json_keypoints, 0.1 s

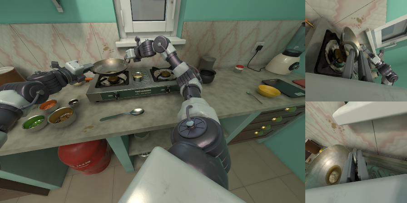R 657 -568 101, 91 -8 -40, -17 -97 -19, 9. L 679 -337 118, 28 -95 -10, -59 -26 77, 11. Camera 104 -73 349, 41 -61 -67, -83 -56 0
{"right": {"points": [547.1, -557.8, 149.0, 659.3, -553.8, 104.2, 654.4, -581.9, 98.6]}, "left": {"points": [645.4, -222.3, 130.5, 670.1, -340.8, 130.0, 688.5, -332.7, 106.0]}}

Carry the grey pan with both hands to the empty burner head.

{"right": {"points": [554.1, -554.4, 141.1, 665.3, -554.6, 94.8, 661.9, -574.0, 91.1]}, "left": {"points": [652.3, -219.4, 122.5, 680.9, -336.3, 118.3, 692.8, -331.1, 103.1]}}
